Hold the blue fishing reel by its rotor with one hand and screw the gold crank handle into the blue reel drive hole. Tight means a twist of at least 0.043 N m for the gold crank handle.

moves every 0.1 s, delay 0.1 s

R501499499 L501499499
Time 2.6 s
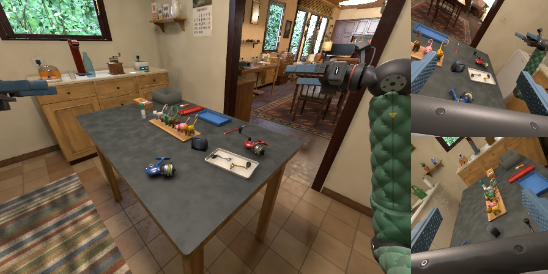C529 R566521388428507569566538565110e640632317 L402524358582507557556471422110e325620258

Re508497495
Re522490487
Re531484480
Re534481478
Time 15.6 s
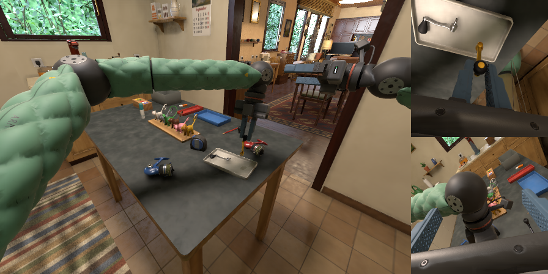C529 R565521388428507569566538565110e691553266 L535576385485596477584500446018e424519352

R486504497500498499500 L486490497505504496500
R475508495500497498500 L473483495509507493500
R466512494500496497500 L463481493512509491500
R457516493500495496500 L454480491513509489500e439494484
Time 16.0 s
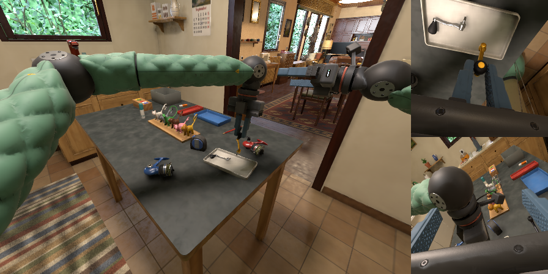C529 R560523387427508568565538566110e690553269 L529573384489598484581500441018e416517350

R451519493500494495500 L450485490512509489500e434501481
R449522492499493494500 L449489490511509489500e433507478
R448524492499492494500 L448493490511509489500
R449523492500492495500 L448495490510509489500
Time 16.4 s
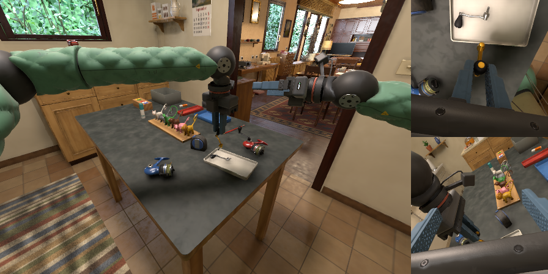C529 R542531385422514561562533571110e686552283 L511567380503600503573500431018e388515341

R449523491500492494500 L447497489509508489500
R449524491500492494500 L447499489508508490500
R449524491501491494500 L447500489508508490500e438527462
R450525491501491493500 L447500489508508489500e439527456
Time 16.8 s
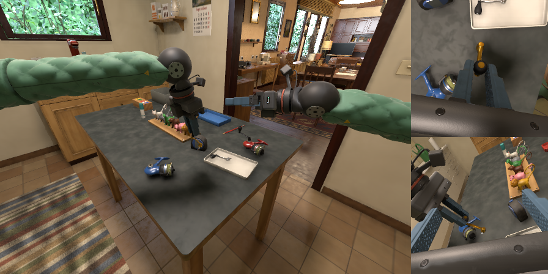C529 R520543381417521551555528579110e679553299 L487566376521596517563500422018e360523327

R450525491501490493462 L447501489508508488500
R450526491501489493500 L447503489508508488500
R451528491501489493500e467503543 L447504490507508488500
R453528491502489492500e466500541 L449506490507509487500
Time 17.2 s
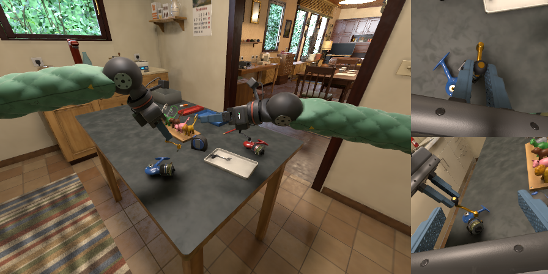C529 R500554378412529539545522586089e668554317 L466567371539589524553500415018e336535306

R454528491502487491500e464496540 L450508490507509486500
R455530491503485491500e461497539 L453512490508508485500
R456533491503484490500e461501538 L457517491507507484500
R460534491505483490500e460502535 L467519493507505484500
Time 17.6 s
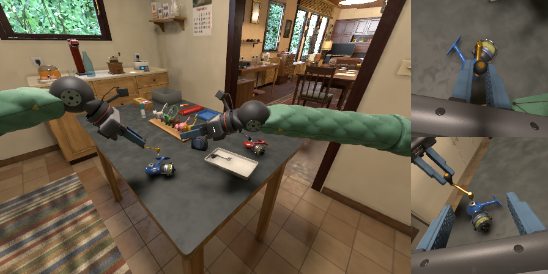C529 R481567374411538523530514594072e655553332 L446572367558576528543500410018e318549280

R464536491505481489500e461509533 L477521495506503486500
R473533493505481490500e465513527 L489517497505501489500
R480528493505482491500e469517523 L496511499503500493500
R489521495505487493500
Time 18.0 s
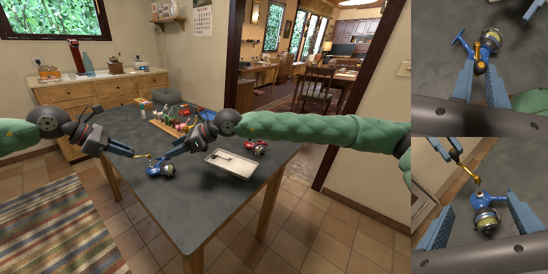C529 R468581372414551503506504600072e640555345 L438580366572562531539500408018e311558261

R494512496503491495500 L501499499501500499500
R498505498
R500501498501498499500
L501499499
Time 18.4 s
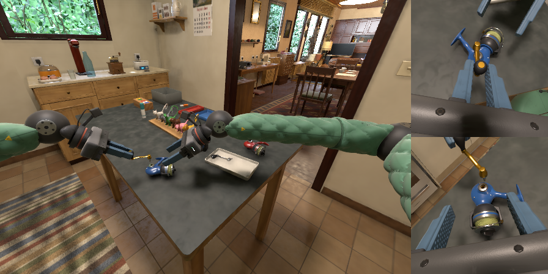C529 R465587370417556495495501600072e634559349 L438581366573560532539500408018e310560259

L501499499
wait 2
R501498499 L502498499
R502497499 L504498500
hold
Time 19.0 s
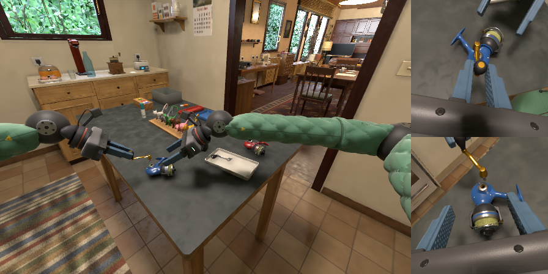C529 R465587370417556495494500600072e634559349 L438581366573561531539500408018e310560259

hold
hold
R499506499 L501499498
R497514499
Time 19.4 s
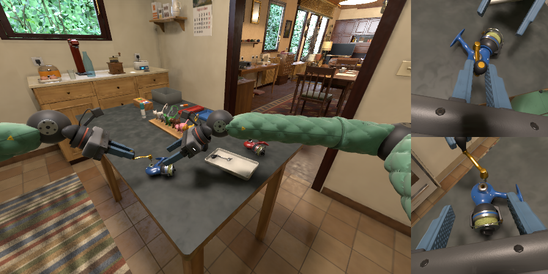C529 R465586370417556495494500600072e635559349 L438581366573561531539500408018e310560259

R494523499 L501500498
R492528499 L501500497
R490527498e488513507 L501500496
R489520498 L502500496
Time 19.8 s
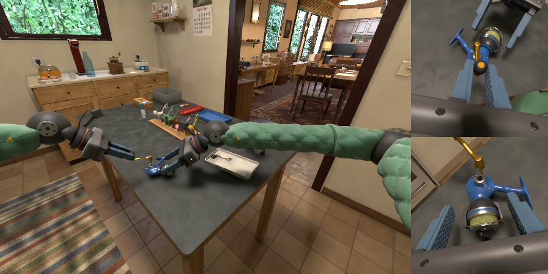C529 R462597370417556495494500600072e632563350 L438581365573561531539500408018e310560259

R492512498 L502500497
R496507499 L501500497
R498502499
L501499498
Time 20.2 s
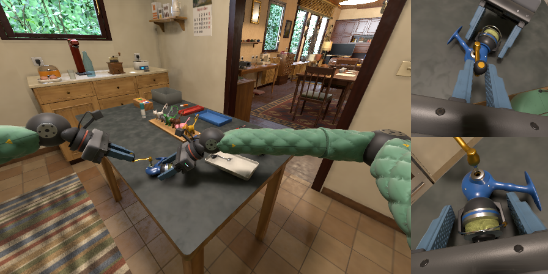C529 R459602370417556495494500600072e629565352 L439582364573561531539500408018e310560258

hold
hold
R501499499500500500460
R501499499500500500460
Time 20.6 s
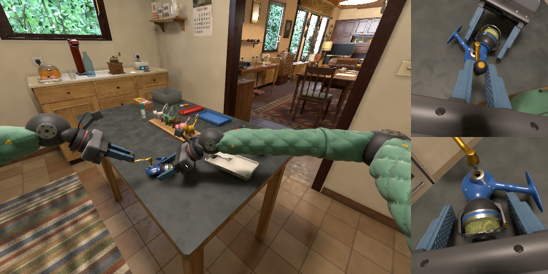C529 R459602370417556495494500600072e629566352 L439582364573561532539500408018e310560258

R501498499500500500460
R501498499500500500490
R501498499500500500490
R501499499500500500490
hold
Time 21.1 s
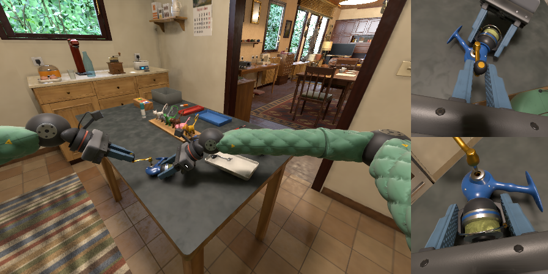C529 R459602370417556495494500600056e629566352 L439582364573561531539500408018e310560258

R501500499
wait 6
L500498499
hold
hold
hold
L502499499
L502500499
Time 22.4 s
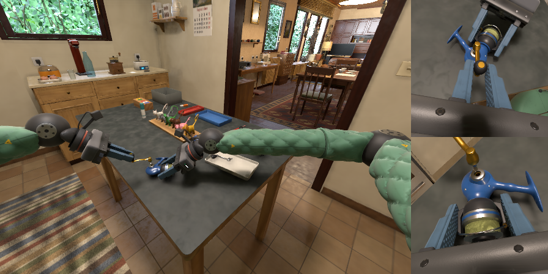C529 R459602370417556495494500600056e629566352 L438582364573561531539500408018e310560258

L502501499
L501502499
L501503499
L501503499
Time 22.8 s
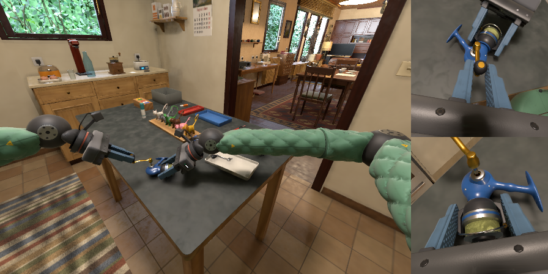C529 R459602370417556495494500600056e629566352 L439583364573561531539500408018e310560258

L501503499
L501503499
L501503499
L501502499
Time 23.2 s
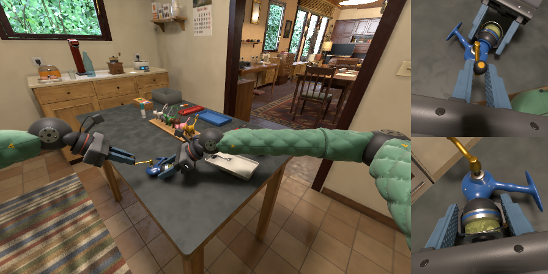C529 R459602370417556495494500600056e629566352 L439585364573560532539500408018e310561258

L501501499
hold
R501499499 L501499499
hold
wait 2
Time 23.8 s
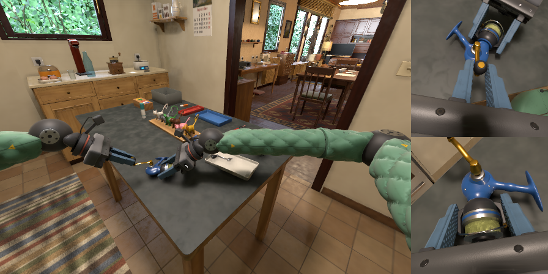C529 R459602370417556495494500600056e629566352 L439586364573560532539500408018e310561258

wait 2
L498498504
L496498510
L495498518
L497499524
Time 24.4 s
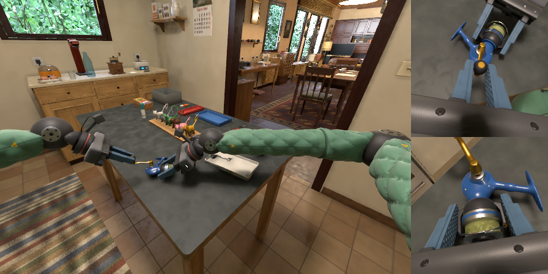C529 R459602370417556495494500600056e629566352 L438586367573561531539500408018e310561259

L504499531
L513499534
L525499532
L534499524e518501543
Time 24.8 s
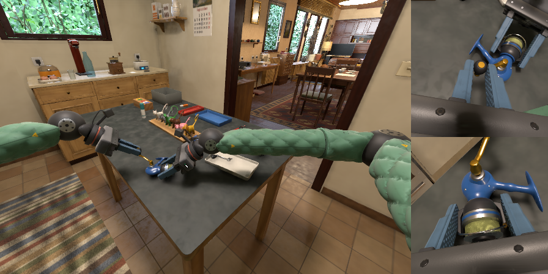C529 R459602370417556495494500600056e629566352 L440586380573561531539500408018e313563269

L540499511e517497538
L541499499
L539499486
L535499475
